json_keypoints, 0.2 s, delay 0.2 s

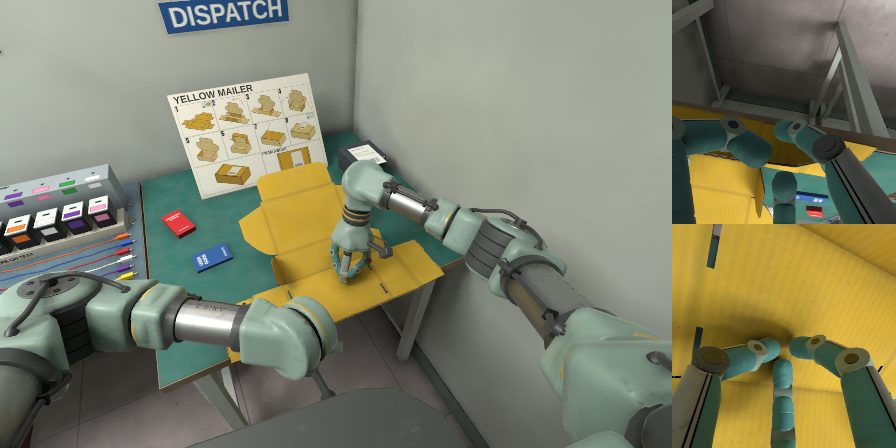R 539 -190 819, -17 19 -97, 6 98 18, 11, tips 0 -13 146, 12 7 147, -13 6 147. L 377 -45 844, 36 -3 -93, -67 69 -28, 10, tips 0 -1 146, 17 -9 108, -17 -9 108. Base. Head -18 44. Camera 101 -26 1431, 69 -22 -69, -31 -95 0
{"right": {"points": [558.9, -213.0, 935.5, 537.7, -205.7, 816.6, 539.5, -175.1, 822.2], "thumb": [0.0, -12.7, 145.6], "index": [12.0, 7.1, 146.7], "middle": [-12.8, 6.1, 146.6]}, "left": {"points": [334.4, -41.7, 955.7, 366.9, -34.5, 839.4, 387.3, -55.2, 847.7], "thumb": [0.0, -0.8, 146.4], "index": [16.7, -9.4, 108.4], "middle": [-16.8, -9.3, 107.9]}, "base": [0.0, 0.0, 0.000], "head": [-0.311, 0.764]}

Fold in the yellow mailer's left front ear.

{"right": {"points": [557.1, -213.5, 923.2, 534.4, -213.2, 803.1, 537.4, -168.1, 811.5], "thumb": [0.0, -29.6, 151.6], "index": [12.3, 7.4, 146.7], "middle": [-16.7, 10.1, 148.7]}, "left": {"points": [330.2, -29.2, 951.5, 365.6, -19.5, 836.3, 384.0, -42.1, 844.0], "thumb": [0.0, -1.0, 146.4], "index": [16.8, -9.4, 108.4], "middle": [-16.9, -9.3, 107.8]}, "base": [-0.1, -0.1, 0.000]}
